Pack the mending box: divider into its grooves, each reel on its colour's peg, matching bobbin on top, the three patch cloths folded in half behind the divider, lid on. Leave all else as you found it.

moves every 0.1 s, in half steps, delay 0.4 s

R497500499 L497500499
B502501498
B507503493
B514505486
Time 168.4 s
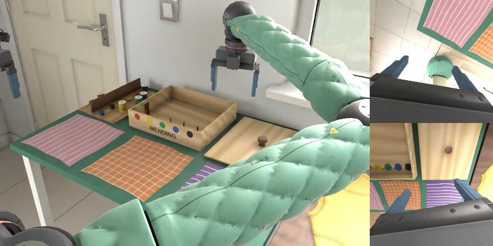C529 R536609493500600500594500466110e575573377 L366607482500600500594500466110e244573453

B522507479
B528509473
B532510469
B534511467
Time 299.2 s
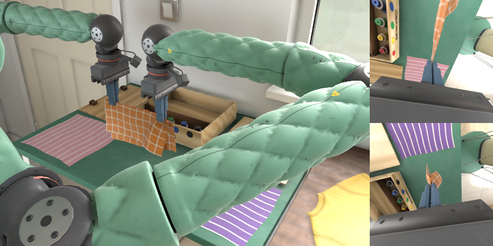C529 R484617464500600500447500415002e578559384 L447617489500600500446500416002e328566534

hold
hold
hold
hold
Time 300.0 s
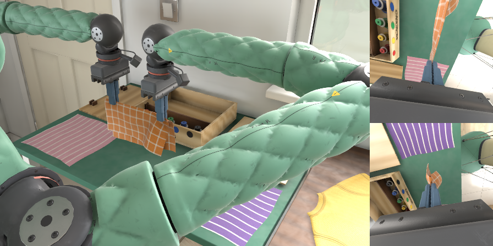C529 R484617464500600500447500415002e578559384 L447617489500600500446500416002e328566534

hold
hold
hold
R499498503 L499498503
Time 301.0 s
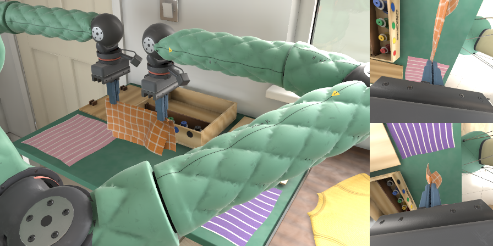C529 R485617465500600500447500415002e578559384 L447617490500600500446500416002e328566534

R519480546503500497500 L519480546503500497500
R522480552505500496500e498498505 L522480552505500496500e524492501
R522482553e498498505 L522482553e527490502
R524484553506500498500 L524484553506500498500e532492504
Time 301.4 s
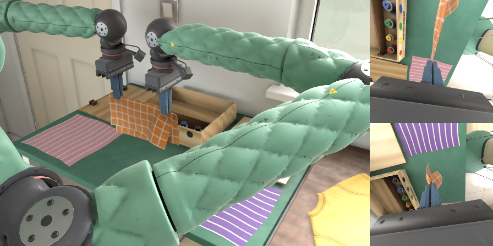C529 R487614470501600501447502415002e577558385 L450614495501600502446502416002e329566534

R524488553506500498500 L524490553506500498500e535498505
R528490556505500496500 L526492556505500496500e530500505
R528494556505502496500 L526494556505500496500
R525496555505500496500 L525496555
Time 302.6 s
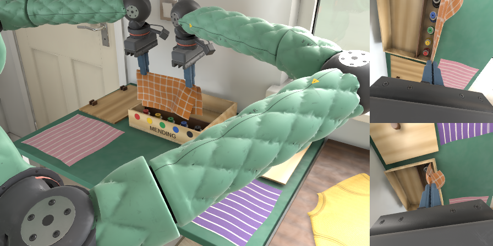C529 R505608504506599510447511416002e572558397 L467608529506599509447511416002e337565536

R525500555505500496500 L525500555505500496500
R525500555505500496500 L525498555505500496500
R527498554506500498500 L526498556507500495500e545502503
R527498554506500498500 L526500556e546500502
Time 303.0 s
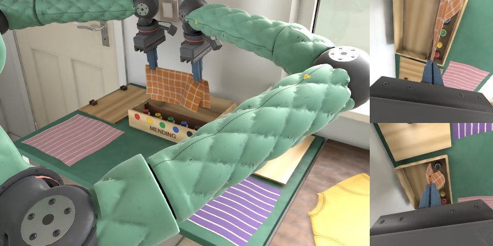C529 R511608516508599513447515416002e570558402 L474608540508599512447514416002e342566536

R528498556505500496500 L527500554506500498500e548502501
R525500555505500496500 L525500555506500498500e548504501
R526500556505500496500 L526498556507500497500
R526498552507500497500 L526498552505500496500
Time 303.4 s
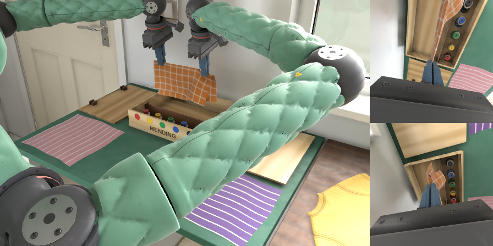C529 R517608527510598515448518417002e567560408 L480608552510598515447518417002e347567537

R523498551 L523500549505500496500
R521498545505500496500e488512522 L521500545
R517498541e486508523 L519498540506500498500
R515498531503500497500e490508517 L513498531
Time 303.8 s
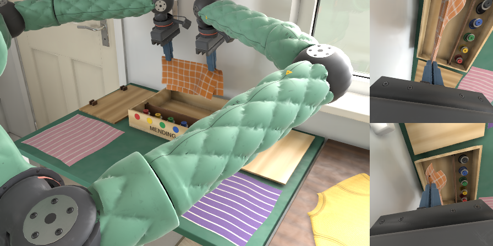C529 R524608539511598518448521417002e564561414 L486608564511598518448522418002e353567537

R510500524 L510498524
R504500516502500499500 L506500515
R502498510 L501500508502500499500
R501498502502500499500 L497500503
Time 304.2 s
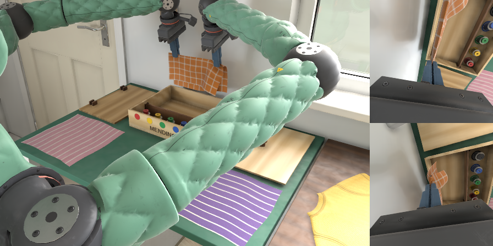C529 R529608549513597521448525418002e560562419 L492608574513597521448525418002e359568537

R497498499 L496498502
hold
hold
hold
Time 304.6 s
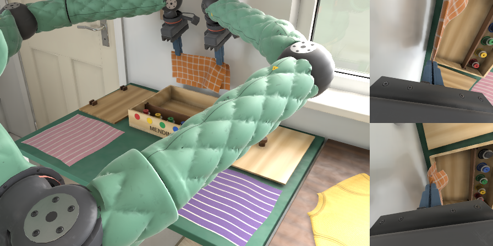C529 R531608553514597522448526418002e559562421 L494608578514597522448526418002e362568537

hold
hold
hold
hold
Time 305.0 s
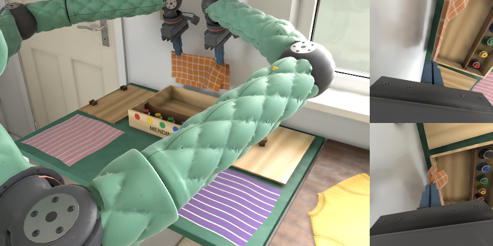C529 R531608553514596522449526418002e559562421 L494608578514597522448526419002e362568537

hold
hold
hold
L497500499
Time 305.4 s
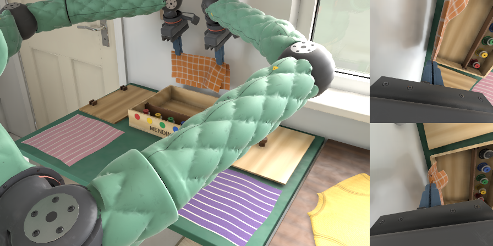C529 R531608553514596522449526418002e559562421 L494608578514597522448526419002e362568537

R497502499 L497504499
R498508501 L497508499
R498516501 L498516501
R498522501 L498522501
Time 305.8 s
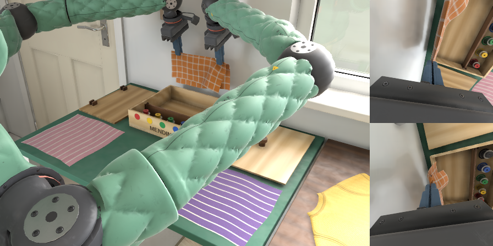C529 R531608553514596522449526418002e559562421 L494608578514597522448526418002e362568537

R498524501 L498526501e522512501
R498526501 L498526501e522514501
R498528501 L498526501499500498500e522514501
R498528501 L498528501
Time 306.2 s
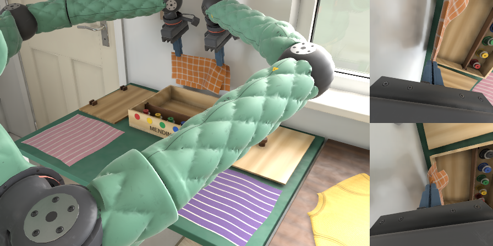C529 R531610553514596522449526418002e559563421 L494610578514597522448526418002e362569537

R499526503 L499526503
R500524504 L500526504
R502526506 L500526506
R502526506 L500528506
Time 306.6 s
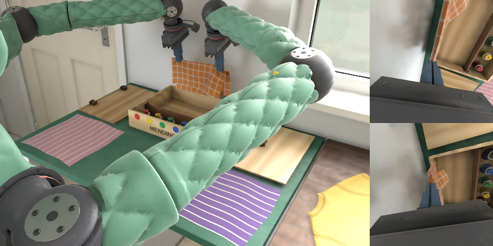C529 R532616554514596522449526418002e560566421 L494616578514597522448526418002e362571538

R502526506 L502526506
R500526506 L502526506
R500524506 L500526506
R500522504 L500526504
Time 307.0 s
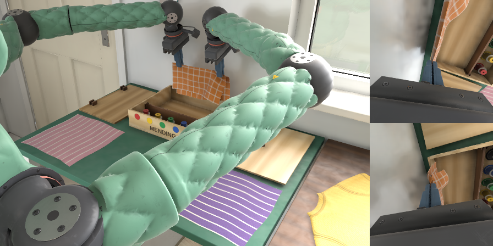C529 R532621555514596522449526418002e560569422 L495621579514597522448526418002e362574538

R499524503 L499524503e522512500
R498524501 L498524501
R497524499 L496522502
R499522498 L496522500
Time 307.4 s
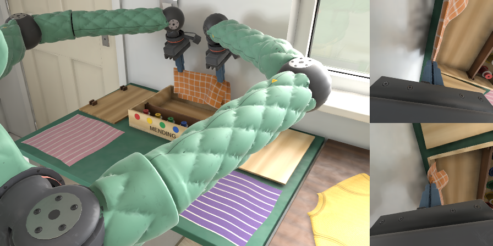C529 R533627556514596522449526418002e560571423 L496627581514597522448526418002e363577539

R497522497 L497522499
R497522497 L497522497
R493522494498500501500 L492524492498500501500
R492522490 L491522489
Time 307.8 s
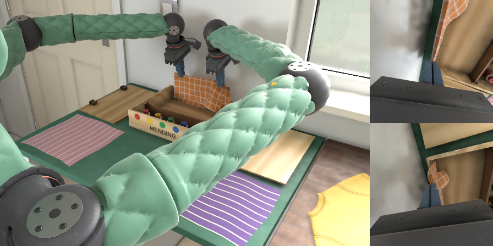C529 R533632557514596522449526418002e560574424 L496632581514597522448526418002e363579539

R489520485496500502500 L489520485498500501500
R488518481496500502500 L486518482496500502500
R485518480496500502500 L486518482495500504500e517506499
R485518480496500502500 L485520480
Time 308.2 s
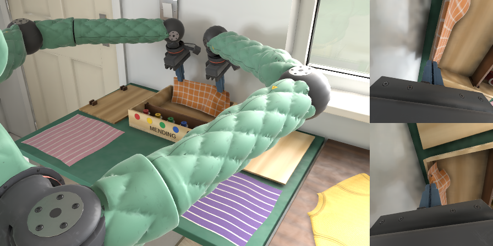C529 R533637556514597522449526418002e561576424 L495637581514597521448526418002e363582540

R486518482494500502500 L488518481496500502500
R486518482e504512498 L486518482496500502500
R485518480496500502500 L486518482496500502500
R487516479496500502500 L485518480496500502500
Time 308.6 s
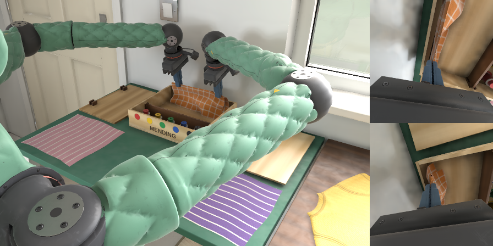C529 R531641553512597520448523418002e562578423 L493641577512597519448523418002e361583540

R488518481495500504500 L485518480494500502500
R486518482 L486520482
R485520480496500502500 L485520480497500503500
R487518479494500502500 L487518479497500503500
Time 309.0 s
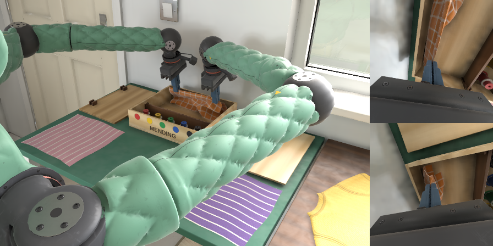C529 R528645549511598517448520417002e563579422 L491645573511598517448520417002e359585540

R487518479 L488518481494500502500
R485518480496500502500 L486520482494500502500e513510501
R485518480496500502500 L485518480e513506501
R486516482494500502500 L485516480497500503500
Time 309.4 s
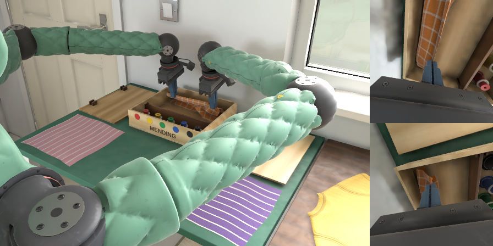C529 R526649545509599514448517417002e564581420 L488650569509599514447517417002e357587540

R485516480494500502500 L485516480495500504500
R485514480494500502500 L485514480494500502500
R487512479495502504500 L484512478494500502500
R484510478493502505500 L483512479493500503500
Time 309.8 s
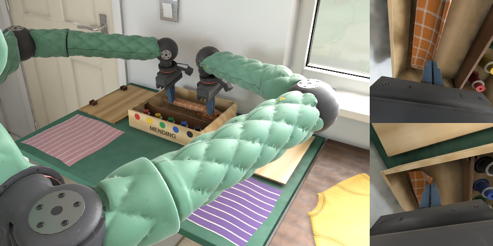C529 R524653541507599511447514416002e565582419 L486653566508599511447514416002e356588540

R484506478493500505500 L484508478493500505500
R484506478493498503500 L485506480493500505500
R486506478493500503500 L484504478493500505500
R484506478493500503500 L485506480493500503500
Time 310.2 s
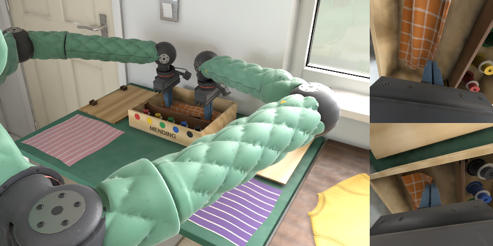C529 R521657537505600508447509416002e566584418 L483656561505600508447509416002e354589541

R489504485495500504500 L489504483494500502500
R492502490 L491502489e520502500
R495500493498500501500 Le520500500
hold
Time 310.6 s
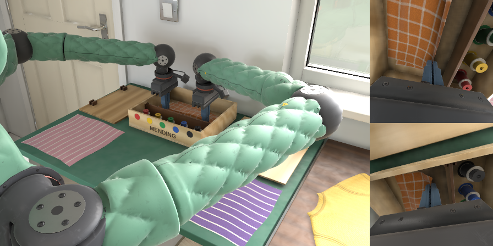C529 R518658532502600503447503415002e567585418 L480658557502600503447503415002e353590541

hold
hold
hold
R497500499500500500513 L497500499500500500513
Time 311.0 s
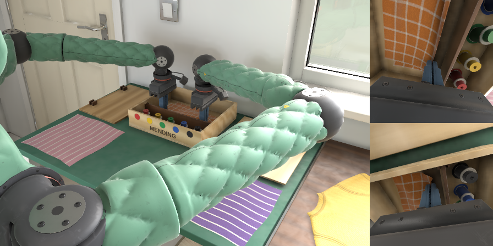C529 R517659530500600500447500415002e567586417 L479659555500600501447501415002e352590541

hold
hold
hold
hold
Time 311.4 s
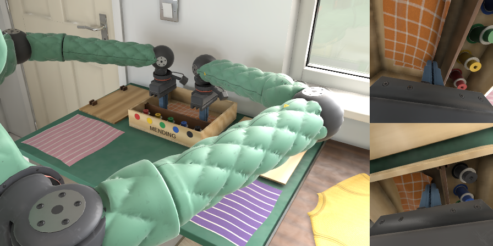C529 R517659530500600500447500415002e567586417 L479659555500600500447501415002e352590541

hold
R498490501 L498492501
R498482501 L498484501
R496476500 L497476499
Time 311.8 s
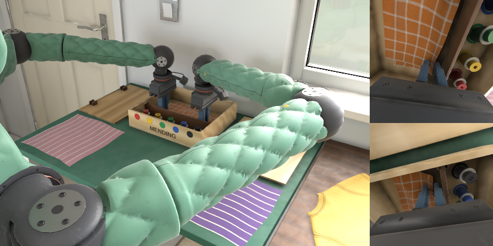C529 R517659530500600500447500415015e567586417 L479659555500600500447501415015e352590541

R497474499 L497472499
R497472499 L497472499
R497470499500500500503 L497470499500500500503e519486499
R497464499e499488498 L497466499e521482498
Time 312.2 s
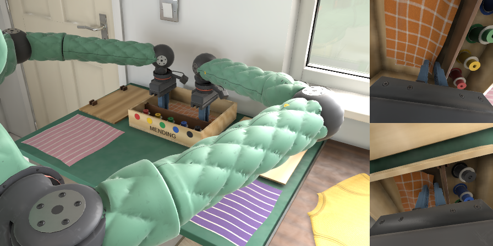C529 R517657530500600500447500415015e567585417 L479657555500600500447501415015e352590541

R498458501500500500508 L497458499500500500508
R497450499 L497452499
R497446499499500498505 L496448500500500500505
R497442499 L498444501
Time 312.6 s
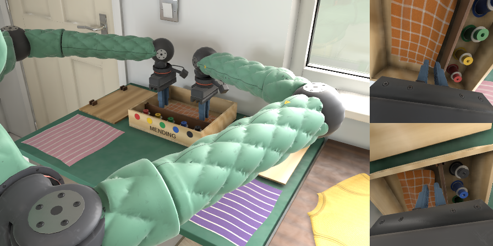C529 R517652530500600500447500415015e567583416 L479652555500600500447501415015e352587540

R496448500500500500500 L497446499e523474497
R498460501 L497460499
R498472501 L497472499
R497486499
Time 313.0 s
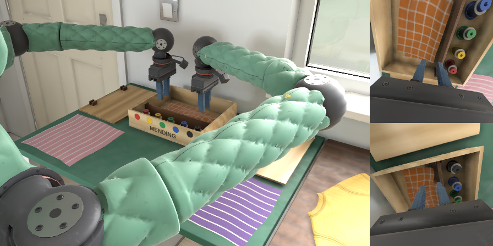C529 R517642530500600500447500415028e567577416 L479642555500600500447501415028e352583540

R497496499500500500503 L497496499500500500503
R497500499 L497500499
hold
hold
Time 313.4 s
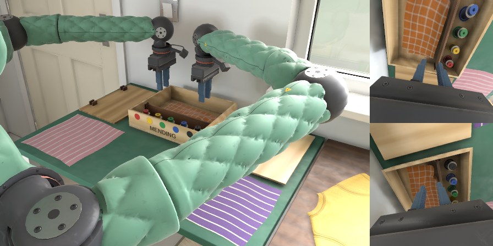C529 R517633530500600500447500415028e566573415 L479633555500600501447501415028e352578539

hold
R490500498 L488502498
R478502494 L479502496
R461504490 L460504493
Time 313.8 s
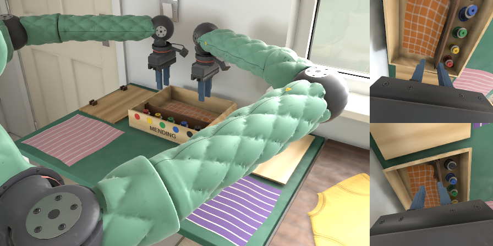C529 R517632530500600500447500415031e566573415 L479632555500600500447500415031e352578539

R445506488 L443506489
R430510484 L430510484
R422512480e489502515 L421512481e444508495
R421512481 L419512482e443508494
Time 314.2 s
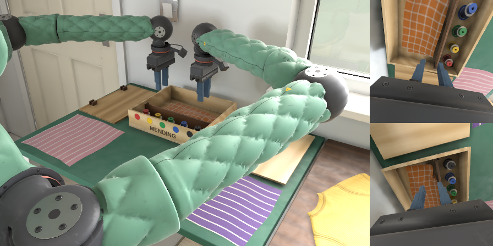C529 R515633530500600500447500415031e566573416 L477633554500600501447500415031e350578539

R418510480 L416512481498500501500e438510491
R421510481 L419512482e442510490
R421512481 L419512482498500501503e438510487
R418512480 L417512483
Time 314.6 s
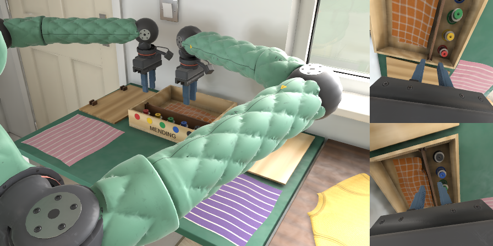C529 R502635527500600500447500415031e564573419 L464635552500600501447501415031e336580538

R418512480500500500503 L416512481
R418512480 L416512481
R416512481 L416512481
R418512480 L416512481e435510475
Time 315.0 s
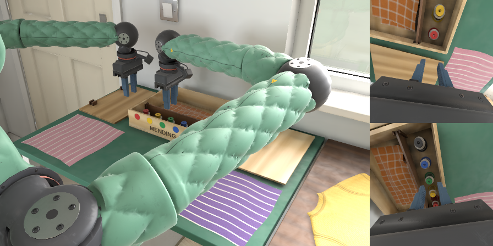C529 R485637523500600500447500415031e560572424 L447637548500600500447500415033e320582535

R418512480 L416512481e434506471
R418512480 L416512481
R421512481 L419512482
R418512480 L417512483
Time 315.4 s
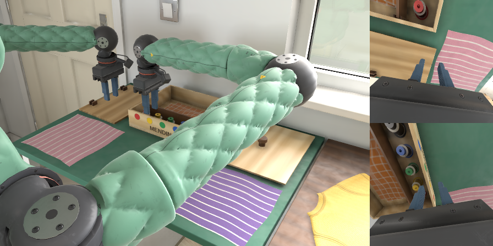C529 R468639519500600500447500415034e554572430 L430640544500600500447500415034e303585530

R418512480 L416512481
R418512480 L416512481
R422514480e461500531 L419514482
R429522480e463508531 L427522481
